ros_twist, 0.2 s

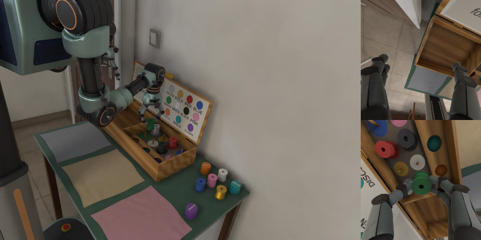R 455 -185 161, 0 0 -100, -81 59 0, 32, tips 0 -25 145, 12 23 146, -12 24 146. L 559 189 258, 0 0 -100, 0 -100 0, 126, tips 0 75 145, 12 -74 147, -12 -74 147. Base. Camera -342 -724 736, 78 38 -50, 50 -86 13

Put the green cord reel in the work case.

right_twist: {linear: {x: 0.000, y: 0.000, z: 0.000}, angular: {x: 0.00, y: 0.00, z: 0.00}}
right_gripper: {position: 0.017}
right_thumb: {thumb_x: 0.000, thumb_y: 0.000, thumb_z: 0.000}
right_index: {index_x: 0.000, index_y: 0.000, index_z: 0.000}
right_middle: {middle_x: 0.000, middle_y: 0.000, middle_z: 0.000}
left_twist: {linear: {x: 0.000, y: 0.000, z: 0.000}, angular: {x: 0.00, y: 0.00, z: 0.00}}
left_gripper: {position: 0.126}
left_thumb: {thumb_x: 0.000, thumb_y: 0.000, thumb_z: 0.000}
left_index: {index_x: 0.000, index_y: 0.000, index_z: 0.000}
left_middle: {middle_x: 0.000, middle_y: 0.000, middle_z: 0.000}
cmd_vel: {linear: {x: 0.000, y: 0.000}, angular: {z: 0.06}}
